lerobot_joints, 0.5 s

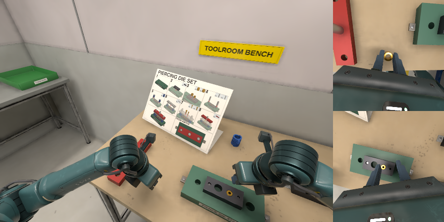R joints 43 42 -51 131 -133 102 55, 404 -153 968, 36 6 -93, 19 -98 0, 42. L joints 30 38 -45 132 -138 101 37, 370 130 926, 28 -15 -95, -45 -89 1, 24. Torso joints 443. Base. Camera 115 19 1388, 80 18 -57, 22 -98 0
{"right_j1.pos": 43.2, "right_j2.pos": 42.2, "right_j3.pos": -50.8, "right_j4.pos": 130.8, "right_j5.pos": -133.4, "right_j6.pos": 101.8, "right_j7.pos": 55.1, "right_grip.pos": 38, "left_j1.pos": 29.6, "left_j2.pos": 37.7, "left_j3.pos": -45.5, "left_j4.pos": 131.8, "left_j5.pos": -138.4, "left_j6.pos": 100.9, "left_j7.pos": 36.6, "left_grip.pos": 22, "t1.pos": 442.7, "forward.pos": 0.0, "left.pos": 0.0, "turn_left.pos": 0.0}

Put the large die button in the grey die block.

{"right_j1.pos": 43.7, "right_j2.pos": 53.0, "right_j3.pos": -39.5, "right_j4.pos": 125.2, "right_j5.pos": -126.6, "right_j6.pos": 102.7, "right_j7.pos": 59.5, "right_grip.pos": 38, "left_j1.pos": 48.9, "left_j2.pos": 21.0, "left_j3.pos": -61.2, "left_j4.pos": 118.5, "left_j5.pos": -131.3, "left_j6.pos": 99.7, "left_j7.pos": 30.9, "left_grip.pos": 0, "t1.pos": 443.2, "forward.pos": 0.0, "left.pos": 0.0, "turn_left.pos": 0.0}
